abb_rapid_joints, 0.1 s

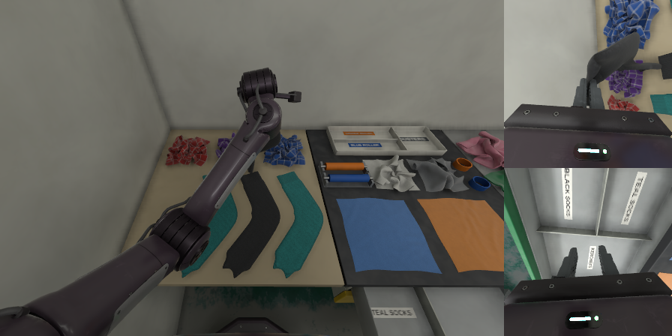R joints -66 17 66 128 -84 -35 135, 85 -505 862, 3 -17 -98, 98 18 0, 36. L joints 48 -15 -32 74 43 -75 69, 710 -30 1105, 74 -6 -67, -65 19 -74, 4. Torso joints 758. Base. Head 0 49. Camera 132 -4 1466, 66 0 -75, 0 -100 0
T_ROB_R: MoveAbsJ [-66.1,16.7,66.0,127.5,-83.6,-35.4,135.1], vmax, fine, tool0;
T_ROB_R: g_MoveTo 35.8;
T_ROB_L: MoveAbsJ [47.5,-15.1,-31.8,73.9,43.3,-75.4,69.2], vmax, fine, tool0;
T_ROB_L: g_MoveTo 3.9;
Set_torso [757.8];
Set_base [0.0,0.0,0.0];
Set_head [0.1,48.6];

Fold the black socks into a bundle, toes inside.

T_ROB_R: MoveAbsJ [-66.1,16.7,66.0,127.6,-83.6,-35.4,135.1], vmax, fine, tool0;
T_ROB_L: MoveAbsJ [46.3,-14.6,-32.9,74.7,44.3,-76.2,69.1], vmax, fine, tool0;
T_ROB_L: g_MoveTo 3.8;
Set_base [-0.1,0.0,0.0];
